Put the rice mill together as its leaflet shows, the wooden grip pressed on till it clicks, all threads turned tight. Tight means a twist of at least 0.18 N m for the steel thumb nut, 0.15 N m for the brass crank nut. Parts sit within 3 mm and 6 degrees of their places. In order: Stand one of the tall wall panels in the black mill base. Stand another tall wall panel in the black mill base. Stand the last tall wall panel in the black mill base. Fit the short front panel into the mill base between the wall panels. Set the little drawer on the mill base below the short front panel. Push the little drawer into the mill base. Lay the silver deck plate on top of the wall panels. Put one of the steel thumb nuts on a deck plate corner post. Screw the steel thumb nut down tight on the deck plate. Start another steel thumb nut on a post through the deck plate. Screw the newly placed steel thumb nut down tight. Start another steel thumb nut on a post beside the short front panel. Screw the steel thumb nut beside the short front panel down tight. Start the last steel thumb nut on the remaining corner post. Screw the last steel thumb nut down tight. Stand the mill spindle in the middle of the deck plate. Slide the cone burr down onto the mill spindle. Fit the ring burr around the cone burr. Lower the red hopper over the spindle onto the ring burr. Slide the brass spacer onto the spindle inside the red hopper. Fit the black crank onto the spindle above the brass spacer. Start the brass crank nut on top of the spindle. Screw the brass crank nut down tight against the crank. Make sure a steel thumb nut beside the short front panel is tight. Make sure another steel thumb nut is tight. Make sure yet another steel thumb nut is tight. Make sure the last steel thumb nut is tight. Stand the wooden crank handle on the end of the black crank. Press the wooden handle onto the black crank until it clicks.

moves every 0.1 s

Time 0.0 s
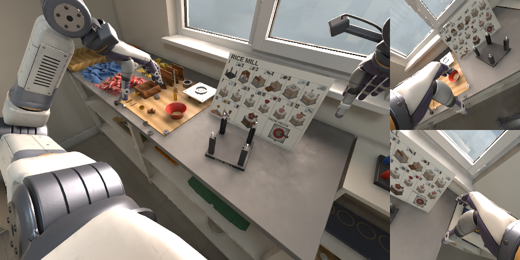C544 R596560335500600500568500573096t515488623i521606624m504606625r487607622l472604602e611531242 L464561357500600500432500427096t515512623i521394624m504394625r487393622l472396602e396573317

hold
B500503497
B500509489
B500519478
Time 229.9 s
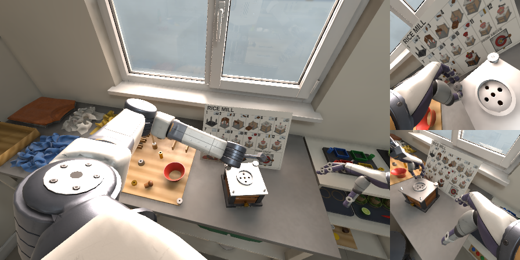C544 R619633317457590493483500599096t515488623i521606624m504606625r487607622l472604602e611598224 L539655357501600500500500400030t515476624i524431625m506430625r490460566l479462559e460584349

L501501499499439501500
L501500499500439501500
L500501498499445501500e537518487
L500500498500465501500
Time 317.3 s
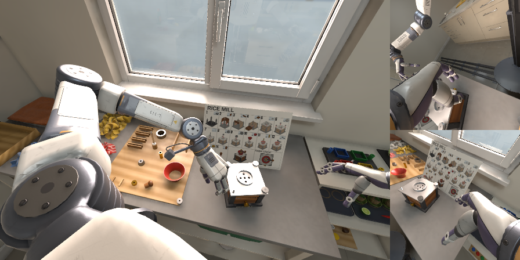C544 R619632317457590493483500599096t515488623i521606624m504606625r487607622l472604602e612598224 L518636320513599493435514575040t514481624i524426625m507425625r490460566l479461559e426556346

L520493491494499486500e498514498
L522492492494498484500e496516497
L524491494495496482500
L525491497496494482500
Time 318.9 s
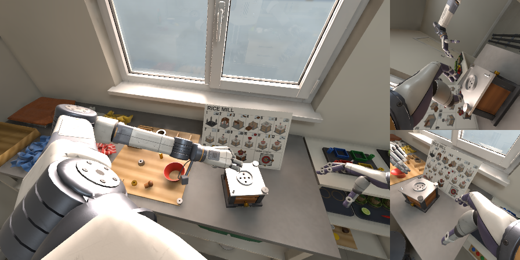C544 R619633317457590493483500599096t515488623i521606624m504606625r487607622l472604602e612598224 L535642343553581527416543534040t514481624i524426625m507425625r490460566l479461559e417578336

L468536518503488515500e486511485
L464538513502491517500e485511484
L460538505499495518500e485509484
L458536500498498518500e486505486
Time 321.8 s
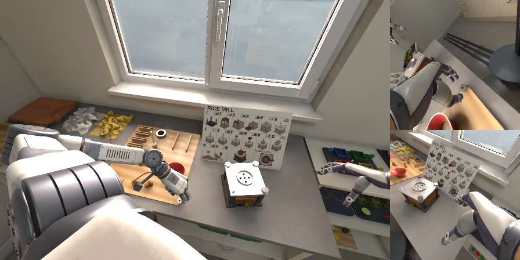C544 R619633317457590493483500599096t515488623i521606624m504606625r487607622l472604602e612598224 L484673328505600503412503547040t514481624i524426625m507425625r490460566l479461559e398580318

hold
L501506500499500502500
L502513500498500504500
L503518500
L502519500498499502500
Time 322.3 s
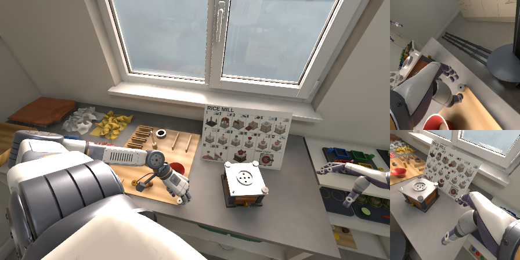C544 R619633317457590493483500599096t515488623i521606624m504606625r487607622l472604602e612598224 L484676328502600501412501547040t514481624i524426625m507425625r490460566l479461559e400585317

L500517500
L500513500
L500507500
hold
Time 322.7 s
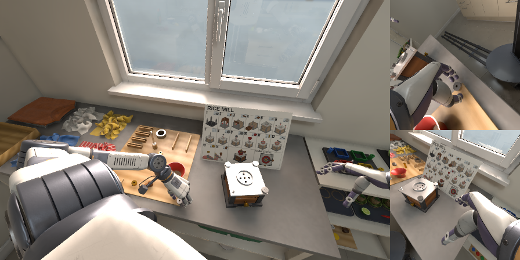C544 R619633317457590493483500599096t515488623i521606624m504606625r487607622l472604602e612598224 L484682327501600500412501547040t514481624i524426625m507425625r490460566l479461559e402590315

L500501500
hold
hold
Lt501489500i500512500m500511500
hold
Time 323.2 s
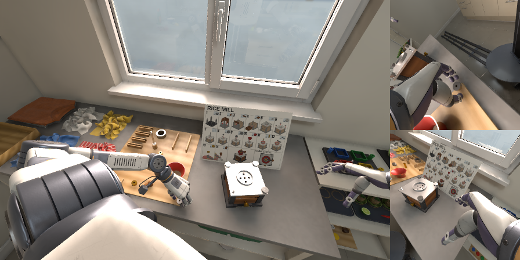C544 R619633317457590493483500599096t515488623i521606624m504606625r487607622l472604602e612598224 L484682327501600500412501547039t514480624i524426625m507426625r490460566l479461559e402590315

Lt500489500i500513500m500512500
Lt500491500i500506500m500505500
Lt500499499i499502499m500501499
Lt501493497i499504498m499503498r500499499l500500499
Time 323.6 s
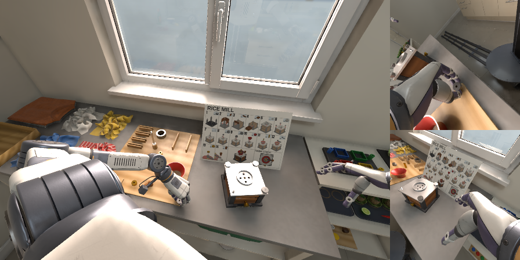C544 R619633317457590493483500599096t515488623i521606624m504606625r487607622l472604602e612598224 L484682327501600500412501547019t515471625i524437626m507436626r490460566l479461559e402590315

Lt502487495i498507497m499506497r500500497l500500497
Lt502484495i499508497m500507497
Lt502484496i499508498r500500497l501500497
Lt502485496m500507498r500500497l501499498
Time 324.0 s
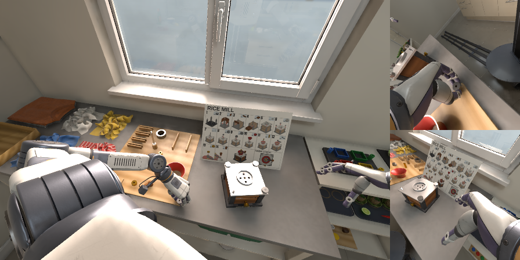C544 R619633317457590493483500599096t515488623i521606624m504606625r487607622l472604602e612598224 L484682327501600500412501547017t515470624i524438625m506437625r490460562l479461556e402590315

Lr500500497l501499498
Li498509497r500500497l500500498
hold
L500498500m500508497r500499497l500500498
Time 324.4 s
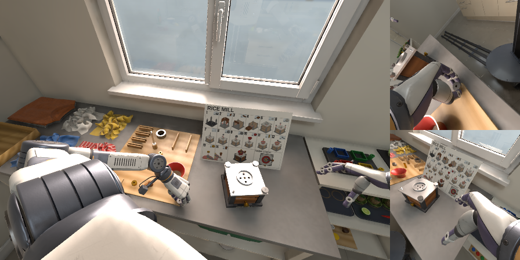C544 R619633317457590493483500599096t515488623i521606624m504606625r487607622l472604602e612598224 L484682327501600500412501547017t515470624i524438625m506437625r491460559l479460554e402590315

L501486500
L504473500500498500500
L517465500501491500500r499499499l500499499
L532465499500482500500
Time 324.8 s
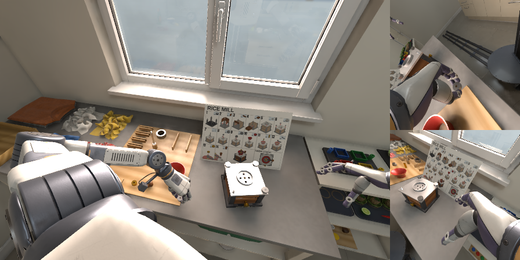C544 R619633317457590493483500599096t515488623i521606624m504606625r487607622l472604602e612598224 L487674327500600500410500543017t515470624i524438625m506437625r490459557l479460552e400584318

L545466498500476500500
L551467497499473500500r500498499l500499499
L553467497499472500500e514542488
L552468498500471500500
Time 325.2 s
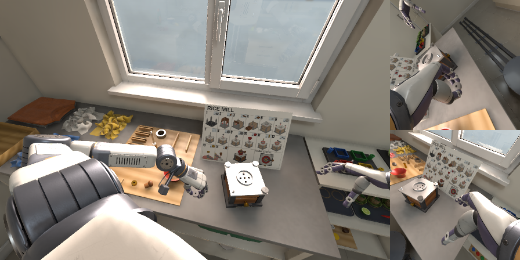C544 R619633317457590493483500599096t515488623i521606624m504606625r487607622l472604602e612598224 L505662326500600500401500512017t515470624i524438625m506437625r490457556l478458551e404591318

L552468499500470500500
L551468500500471500500
L553468500500471499500
L551471499501472500500
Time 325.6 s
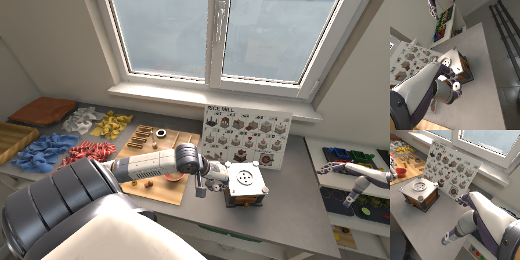C544 R619632317457590493483500599096t515488623i521606624m504606625r487607622l472604602e612598224 L524649326500600500403500474017t515470624i524438625m506437625r490457556l478458551e420613312

L546482498500474500500
L538496498500479500500
L523513499500487500500
L509521500
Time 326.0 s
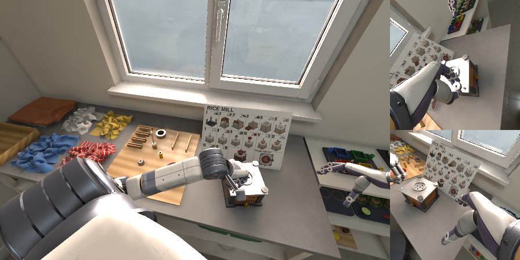C544 R618633317457590493483500599096t515488623i521606624m504606625r487607622l472604602e611598224 L539646325501600500415500448017t515470624i524438625m506437625r490457556l478458551e440626307

L500518500
hold
hold
hold
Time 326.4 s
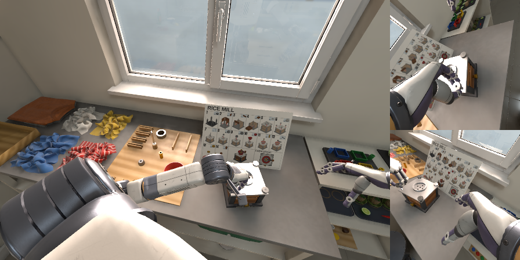C544 R619632317457590493483500599096t515488623i521606624m504606625r487607622l472604602e612598224 L540651325501600500415501447017t515470624i524438625m506437625r490457556l478458551e440627305

L501501500499500499500
L500502501497500499500
L500504501
L500505500
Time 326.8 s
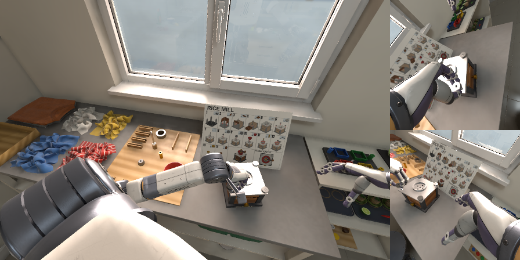C544 R619632317457590493483500599096t515488623i521606624m504606625r487607622l472604602e612598224 L540652326501600497415500447017t515470624i524438625m506437625r490457556l478458551e439627305

L500506500
L500506500
L500505500
hold
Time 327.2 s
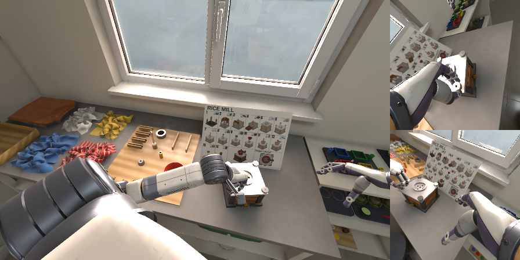C544 R619632317457590493483500599096t515488623i521606624m504606625r487607622l472604602e612598224 L540654326501600497415500447017t515470624i524438625m506437625r490457556l478458551e439627305

hold
hold
L500501499501501500500
L500502499501502500500
